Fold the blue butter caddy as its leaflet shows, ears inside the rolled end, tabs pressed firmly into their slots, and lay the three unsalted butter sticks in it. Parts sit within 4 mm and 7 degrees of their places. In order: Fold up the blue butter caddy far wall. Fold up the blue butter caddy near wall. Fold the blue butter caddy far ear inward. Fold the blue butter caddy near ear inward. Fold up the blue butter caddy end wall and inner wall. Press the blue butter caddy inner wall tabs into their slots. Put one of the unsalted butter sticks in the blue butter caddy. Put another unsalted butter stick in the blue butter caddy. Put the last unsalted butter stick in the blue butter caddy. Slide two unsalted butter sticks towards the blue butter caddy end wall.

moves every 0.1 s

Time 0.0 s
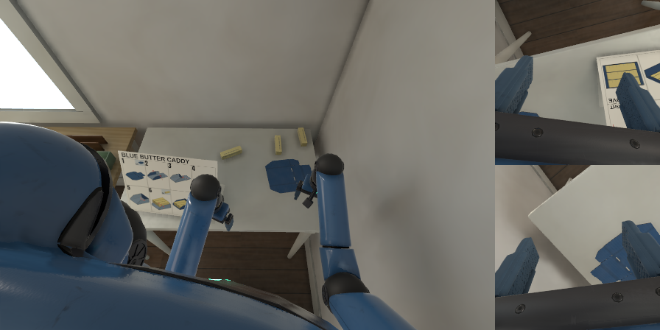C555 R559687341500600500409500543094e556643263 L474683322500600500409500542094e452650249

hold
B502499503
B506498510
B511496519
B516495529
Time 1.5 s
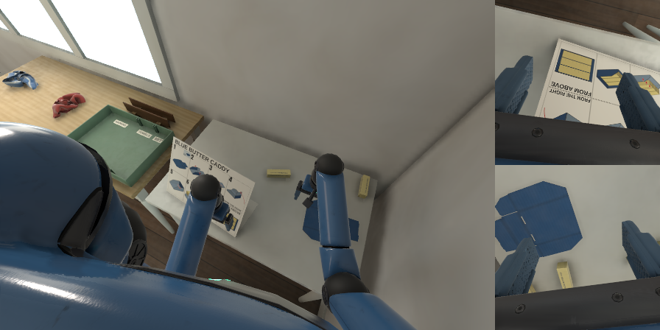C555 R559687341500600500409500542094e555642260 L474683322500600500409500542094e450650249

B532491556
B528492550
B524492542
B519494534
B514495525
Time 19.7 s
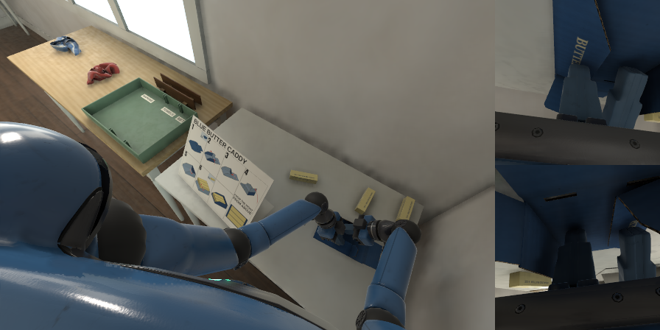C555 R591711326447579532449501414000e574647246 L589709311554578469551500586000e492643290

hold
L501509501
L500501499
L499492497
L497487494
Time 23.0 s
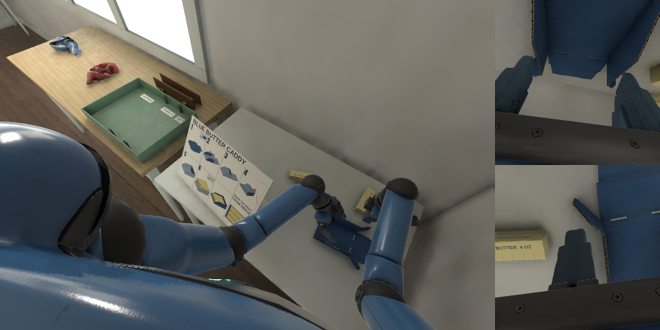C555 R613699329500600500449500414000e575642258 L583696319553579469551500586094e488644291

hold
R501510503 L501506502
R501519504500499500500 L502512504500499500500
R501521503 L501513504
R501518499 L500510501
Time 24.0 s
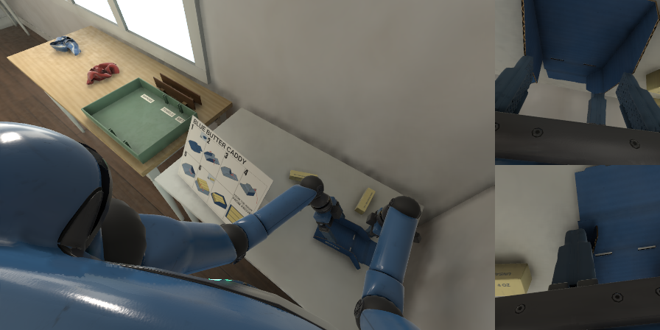C555 R616708317500600500450500413000e573645252 L584700321554578469550500587094e489643292

R489500482
R482500489
R479501495
R478501498
R479501500
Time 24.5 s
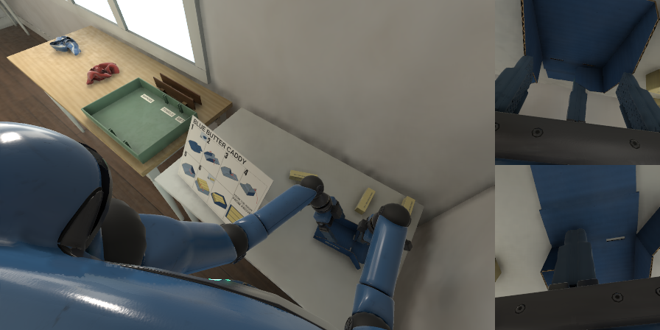C555 R606708313501600500450500413000e567649244 L585700321554578469550500587094e490643292

R482500506
R485501512
R491501516
R496500517
R500500516
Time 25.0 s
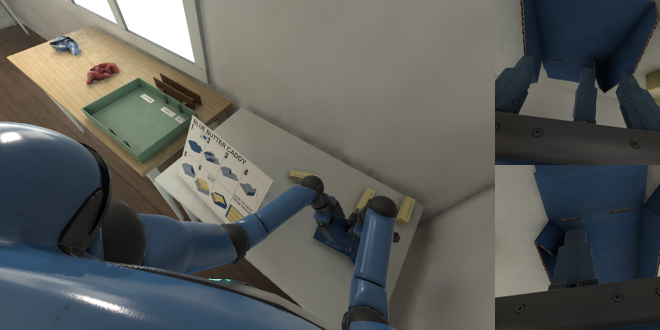C555 R600708320500600500450500413000e566648247 L585700321554578469550500587094e490643292

R503500512
R503500506
hold
hold
hold
R499500494
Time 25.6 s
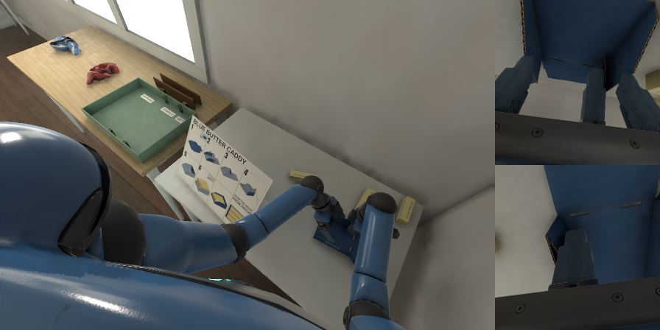C555 R600708322500600500450500413000e567647249 L585700321554578469550500587094e490643292

R499500486
R502501482
R507501482
R512500485
R514499488
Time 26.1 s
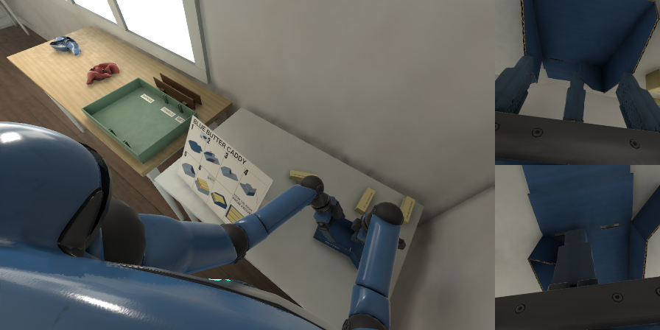C555 R603708313500600500450500413000e566649243 L585700321554578469550500587094e490643293

R508491488
R500482485
R491480479
R484483473
R478490468
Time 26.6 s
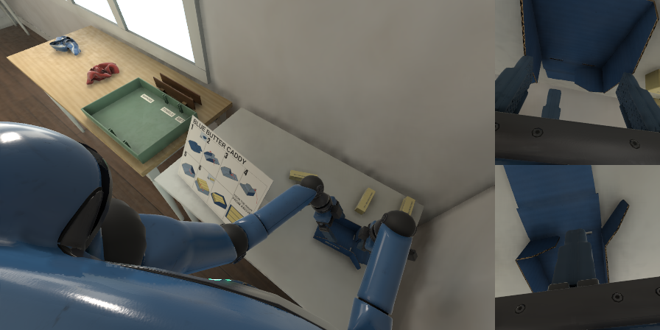C555 R601699303500600500450500413000e562651234 L585700321554578469550500587094e489643292

R475499468
R477510473
R482517480
R491521490
R500520498
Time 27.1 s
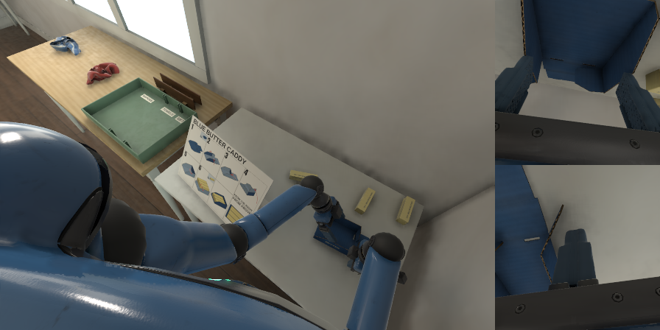C555 R591705290500600500450500413000e554652220 L585700321554578469550500587094e490643293

R512512505
R522504508
R528501508
R529500508
R521500514
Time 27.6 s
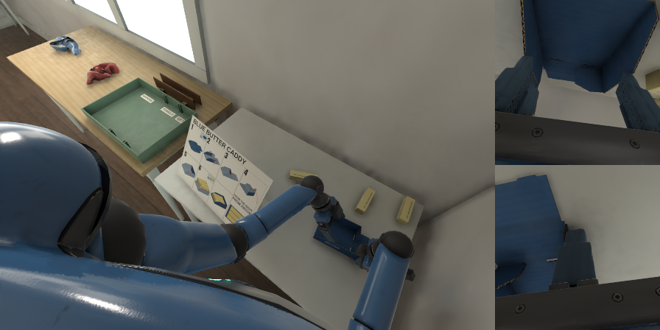C555 R602708293500600500450500413000e558652227 L585700321554578469550500587094e490643292

R510500520
R501500523
R495500523
R492500522
R490500519
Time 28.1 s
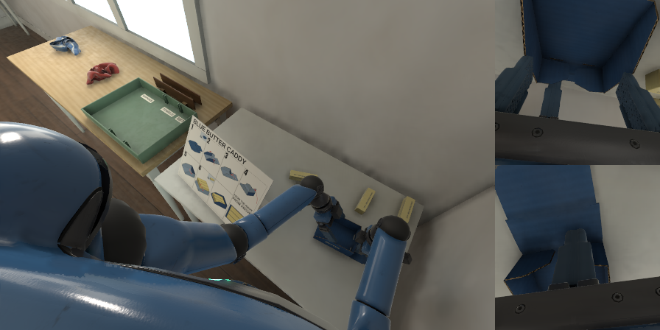C555 R602708304500600499450500413000e563651235 L585700321554578469550500587094e490643292

R487500513
R483500508
R482500501
R484501496
R488501493
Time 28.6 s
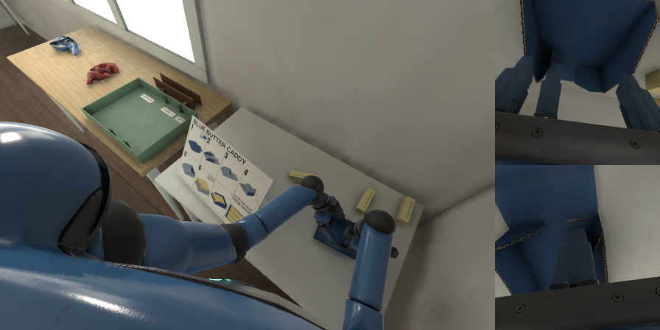C555 R593708307500600500450500413000e561651234 L585700321554578469550500587094e490643292

R492500494
R496501496
hold
R499501499
R500501500
R505501504
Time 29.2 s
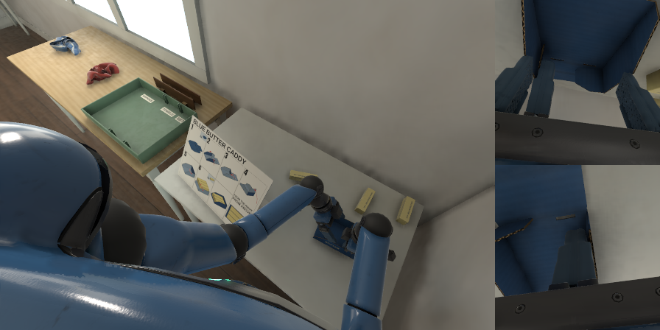C555 R591708306501600500450500413000e560651232 L584700321554578469550500587094e489643292

R511501508
R517500508
R520500504
R520500499
R520501494500500500540
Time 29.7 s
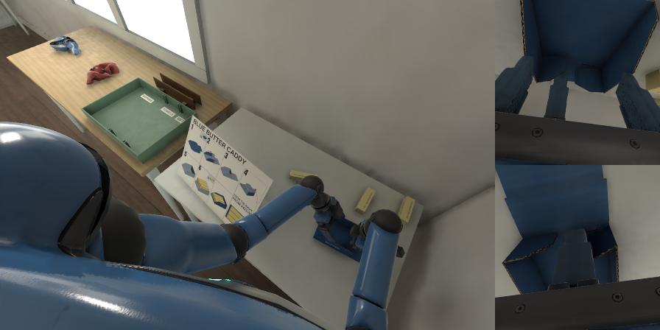C555 R600708308500600500450500413000e563651237 L585700321554578469550500587094e489643292

R526500492500500500540
R534500492500500500540
R542502486500500499540
R545504479500500499540
R538505479500500500533
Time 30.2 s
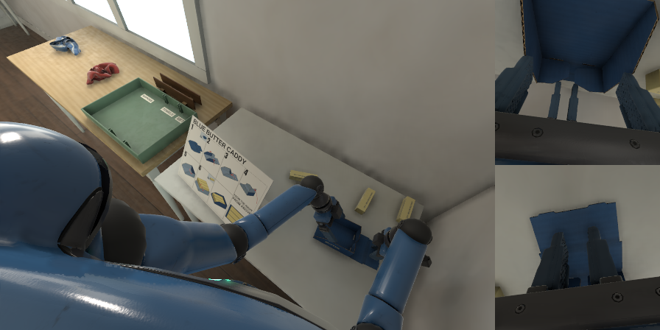C555 R619708300500600500450500413032e568650238 L585700321554578469550500587094e490643292

R529505484
R516503491
hold
hold
hold
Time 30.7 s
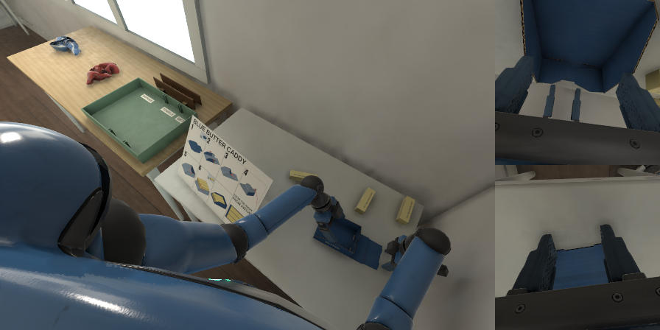C555 R627710296500600500450500413050e571649239 L585700321554578469550500587094e490643292

hold
R501501501
hold
R502500502
R501500501
hold
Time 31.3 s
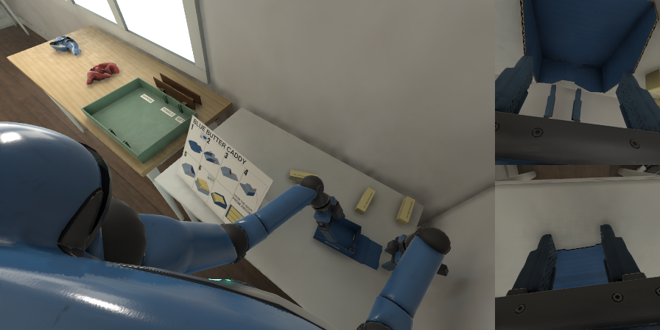C555 R627710296500600500450500413050e571649239 L585700321554578469550500587094e490643292

hold
R501508500
R502514500
R502511500
hold
